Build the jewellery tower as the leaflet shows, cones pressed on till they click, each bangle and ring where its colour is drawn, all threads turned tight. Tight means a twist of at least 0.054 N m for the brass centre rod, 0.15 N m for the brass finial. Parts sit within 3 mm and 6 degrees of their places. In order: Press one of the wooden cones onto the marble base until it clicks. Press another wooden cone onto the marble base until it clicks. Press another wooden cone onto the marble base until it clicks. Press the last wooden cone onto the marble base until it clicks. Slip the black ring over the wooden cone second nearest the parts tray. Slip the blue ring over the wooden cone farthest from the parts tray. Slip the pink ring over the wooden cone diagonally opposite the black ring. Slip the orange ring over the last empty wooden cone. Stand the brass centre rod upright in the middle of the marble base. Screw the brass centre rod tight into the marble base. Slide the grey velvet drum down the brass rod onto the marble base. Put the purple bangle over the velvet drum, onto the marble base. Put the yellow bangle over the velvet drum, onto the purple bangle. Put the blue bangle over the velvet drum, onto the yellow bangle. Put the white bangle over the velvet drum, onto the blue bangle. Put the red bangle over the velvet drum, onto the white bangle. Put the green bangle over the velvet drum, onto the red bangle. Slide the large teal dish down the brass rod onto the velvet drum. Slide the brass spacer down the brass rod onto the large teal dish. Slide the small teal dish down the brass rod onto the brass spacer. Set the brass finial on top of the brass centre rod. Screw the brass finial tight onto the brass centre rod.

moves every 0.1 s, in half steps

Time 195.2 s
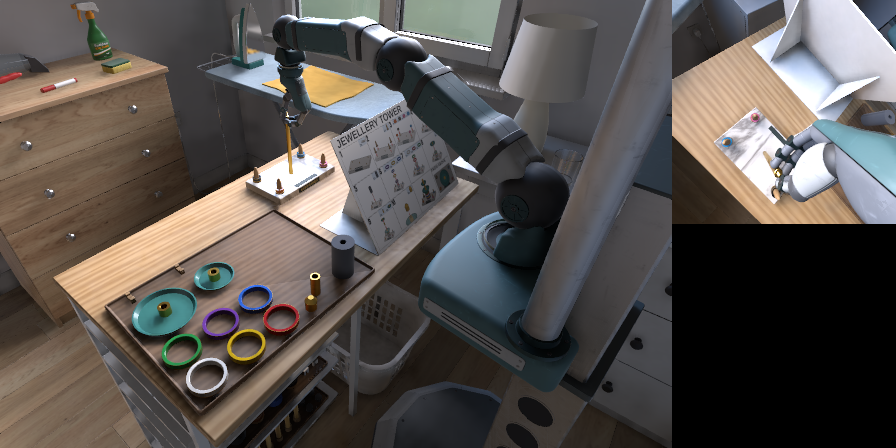C538 R468626534449578537563563455005t507537622i525557625m506558624e534566459

R499502503t510487502i500512501m500510502
Rt506492501i499507500m500504500
Rt501498500i499502500m500501500
Ri499499500
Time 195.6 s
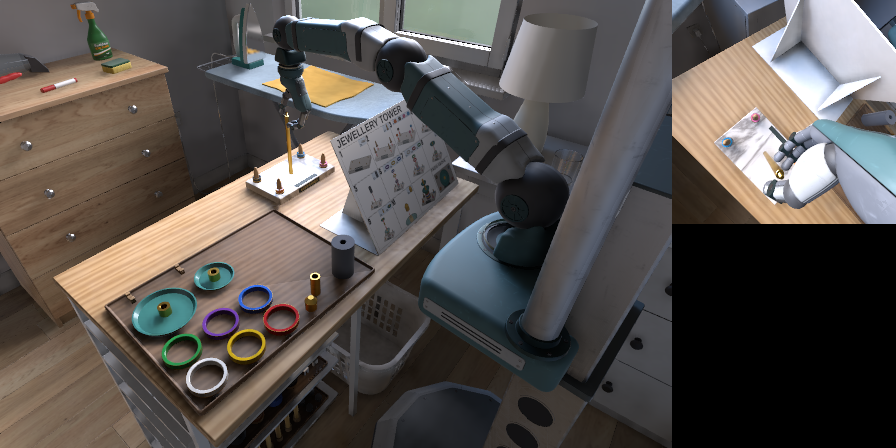C538 R468626535449578537564563455027t517525625i524568625m506567625e534566460

R500500500500490500500
R501500502503476501500t499501500
R502500503503458501500
R503500505506440501500
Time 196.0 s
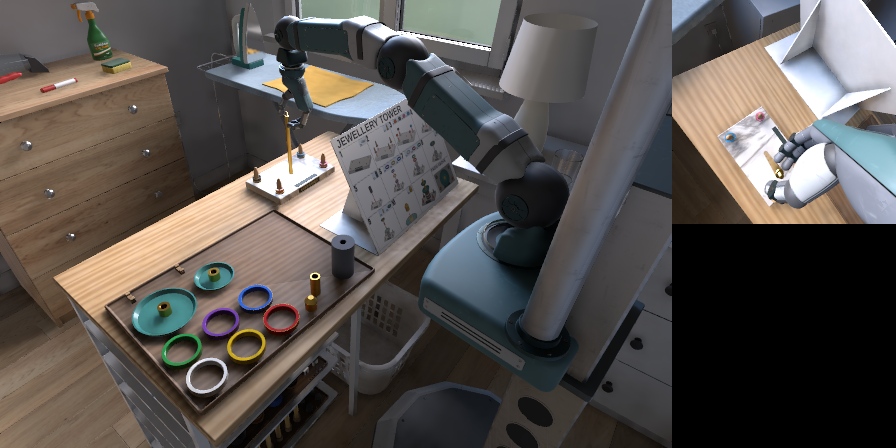C538 R468626535444577529570563467025t515527624i524567625m507567625e535565459

R504500507511420502500
R504500507517404504500
R504498507523394502500
R502500506526392500500
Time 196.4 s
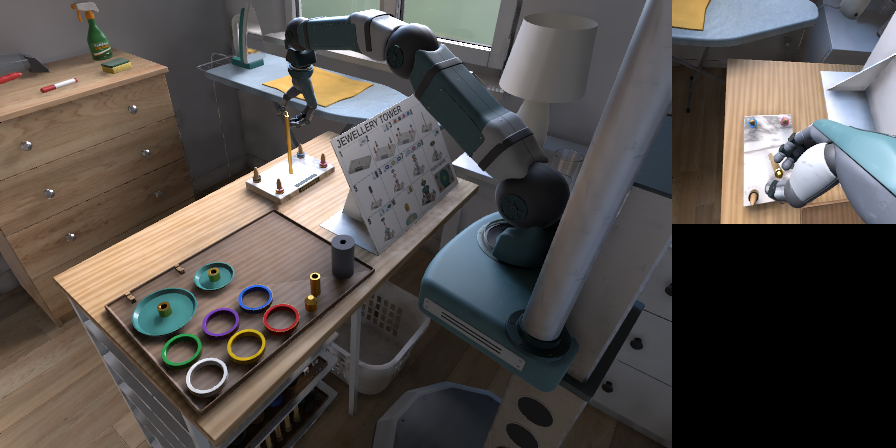C538 R468626535434575497573565522025t515527624i524567625m507567625e539559459

R499498506531390497500
R497496507534390494500
R496496505537390491500
R493496504539392487500
